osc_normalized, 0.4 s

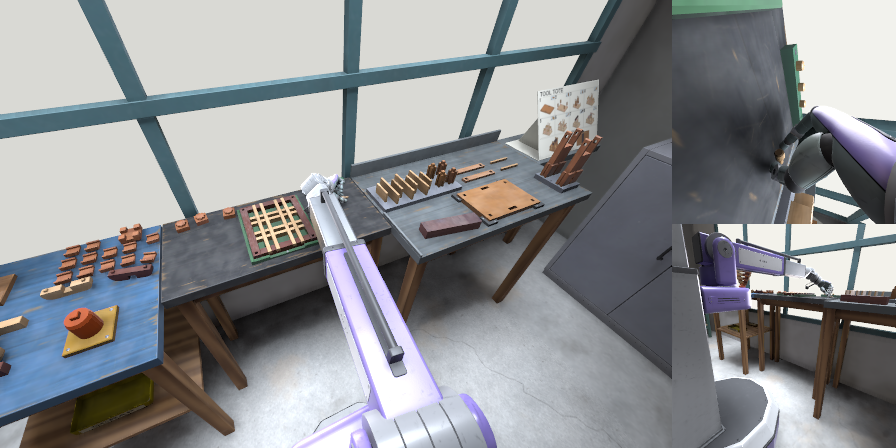R 800 -230 833, -7 -70 -71, 99 -10 0, 7, tips 15 29 122, 15 66 123, 6 37 87, -8 31 78, -18 32 70. Base. Camera 32 137 1487, 67 -30 -68, -41 -91 0

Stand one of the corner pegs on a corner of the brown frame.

[0.000, 0.000, 0.000, 0.000, 0.000, 0.000, 0.98, -0.003, 0.038, 0.001, 0.004, -0.009, 0.002, 0.000, 0.000, 0.000, 0.000, 0.000, 0.000, 0.000, 0.000, 0.000, 0.000, 0.000, 0.000]
